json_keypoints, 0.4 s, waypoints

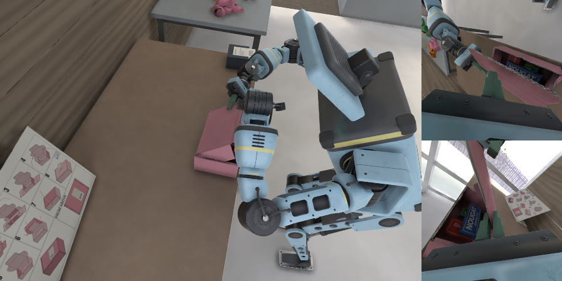R 513 -69 933, 19 97 -16, 63 1 78, 7. L 453 22 1024, 11 -63 -77, 5 78 -63, 0. Base. Camera 478 802 1762, 8 -64 -77, -98 -19 6
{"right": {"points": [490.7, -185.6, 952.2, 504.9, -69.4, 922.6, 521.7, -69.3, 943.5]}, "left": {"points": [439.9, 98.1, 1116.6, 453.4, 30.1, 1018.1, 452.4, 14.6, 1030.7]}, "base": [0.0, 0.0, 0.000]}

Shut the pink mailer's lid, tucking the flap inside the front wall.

{"right": {"points": [490.1, -185.8, 950.6, 507.0, -69.3, 925.1, 519.7, -69.4, 941.1]}, "left": {"points": [435.7, 99.9, 1108.1, 449.1, 31.2, 1010.1, 448.1, 15.8, 1022.8]}, "base": [0.5, -0.3, 0.000]}
